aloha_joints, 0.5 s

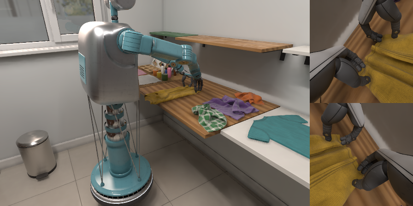R joints 82 7 -115 48 71 -28 39, 646 -58 798, 1 0 -100, 93 38 1, 28, tips 15 25 125, 21 68 125, 4 68 125. L joints 77 11 -100 50 61 -33 36, 644 66 798, 1 -1 -100, -93 36 -1, 27, tips 15 -26 124, 21 -68 126, 4 -68 125. Torso joints 314. Base. Camera -313 -1118 1328, 44 80 -41, 87 -49 -2
[1.342, 0.187, -1.753, 0.868, 1.057, -0.580, 0.634, 0.28, 0.015, -0.026, 0.124, 0.021, -0.068, 0.126, 0.004, -0.068, 0.125, 1.435, 0.126, -1.999, 0.831, 1.233, -0.483, 0.684, 0.29, 0.015, 0.025, 0.125, 0.021, 0.068, 0.125, 0.004, 0.068, 0.125, 0.314, 0.000, 0.000, 0.000]

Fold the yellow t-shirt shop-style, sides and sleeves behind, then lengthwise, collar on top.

[1.337, 0.192, -1.755, 0.876, 1.048, -0.580, 0.642, 0.19, 0.015, -0.031, 0.124, 0.021, -0.063, 0.125, 0.004, -0.063, 0.125, 1.434, 0.133, -2.003, 0.846, 1.217, -0.483, 0.704, 0.21, 0.015, 0.029, 0.124, 0.021, 0.063, 0.125, 0.004, 0.064, 0.125, 0.313, 0.000, 0.000, 0.000]
